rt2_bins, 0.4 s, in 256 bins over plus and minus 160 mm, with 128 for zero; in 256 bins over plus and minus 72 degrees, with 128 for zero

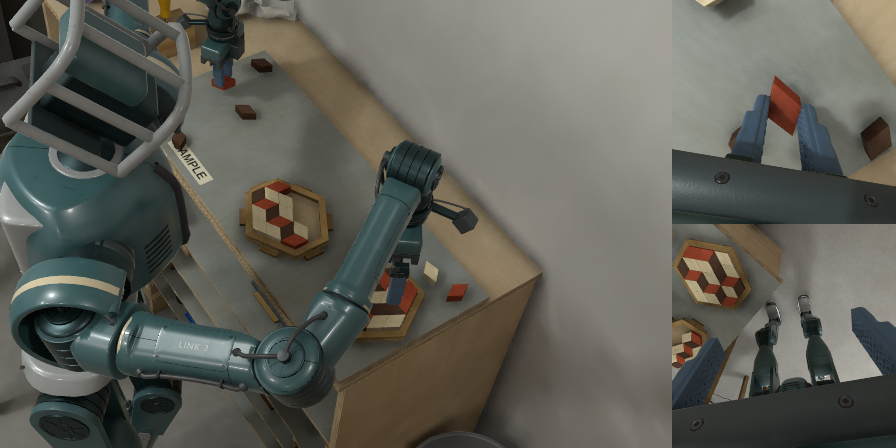R 476 -70 396, 0 0 -100, 0 -100 0, 110. L 153 657 69, 0 1 -100, 38 92 1, 26. Base. Camera 319 -927 1527, 5 63 -77, 100 3 8

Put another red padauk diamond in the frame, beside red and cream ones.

0 128 128 128 128 128 128 0 158 78 137 128 128 127 207 128 128 128
